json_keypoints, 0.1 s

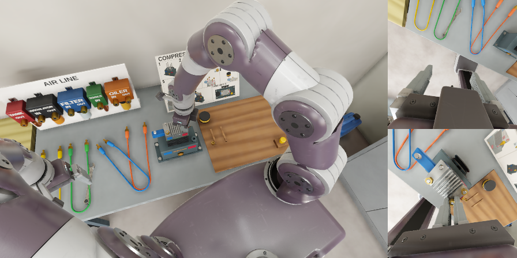R 410 -82 215, -1 -1 -100, 67 -75 0, 12. L 352 316 321, 0 0 -100, 0 -100 0, 94. Base. Camera 63 97 906, 41 -25 -88, -52 -85 0
{"right": {"points": [410.8, -80.8, 335.3, 399.3, -69.5, 215.3, 420.7, -93.6, 215.3]}, "left": {"points": [351.9, 316.2, 441.4, 351.7, 259.0, 321.5, 351.7, 373.0, 321.3]}, "base": [0.0, 0.0, 0.000]}

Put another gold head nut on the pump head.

{"right": {"points": [411.2, -80.5, 334.5, 396.2, -65.5, 214.6, 424.3, -97.1, 214.5]}, "left": {"points": [352.0, 316.3, 441.3, 351.9, 259.3, 321.3, 351.9, 373.3, 321.2]}, "base": [0.0, -0.1, 0.000]}
